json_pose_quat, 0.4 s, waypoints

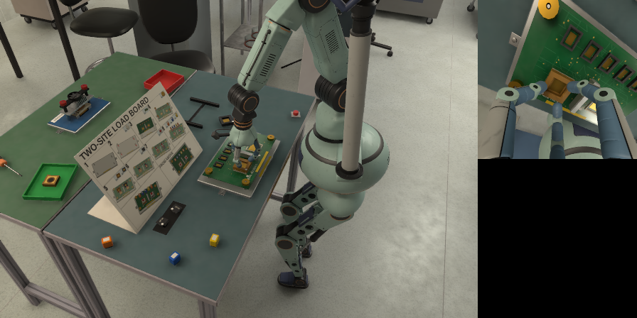R 258 213 74, 0 0 -100, -18 -98 0, 38, tips 0 -28 147, 23 13 146, -23 14 146. Base. Camera 69 1169 987, 15 -71 -68, -98 -21 1
{"arm": {"position": [0.258, 0.213, 0.074], "rotation": [0.000, 0.996, -0.091, -0.002], "gripper": 0.038, "thumb": [0.000, -0.028, 0.147], "index": [0.023, 0.013, 0.146], "middle": [-0.023, 0.014, 0.146]}, "base": [0.000, 0.000, 0.000]}

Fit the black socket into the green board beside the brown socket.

{"arm": {"gripper": 0.039, "thumb": [0.000, -0.027, 0.146], "index": [0.023, 0.013, 0.147], "middle": [-0.023, 0.014, 0.147]}, "base": [-0.001, 0.003, 0.000]}
